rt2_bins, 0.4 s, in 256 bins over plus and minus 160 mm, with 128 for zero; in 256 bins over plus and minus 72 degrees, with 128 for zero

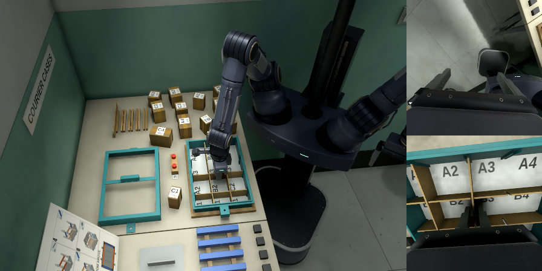R 414 -193 34, -1 0 -100, -77 -64 0, 18. L 289 333 310, 0 0 -100, 0 -100 0, 110. Base. Camera 1108 196 1135, -56 -37 -74, -55 84 0

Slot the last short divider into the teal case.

0 127 108 173 128 128 118 213 128 128 128 128 128 128 0 128 128 128
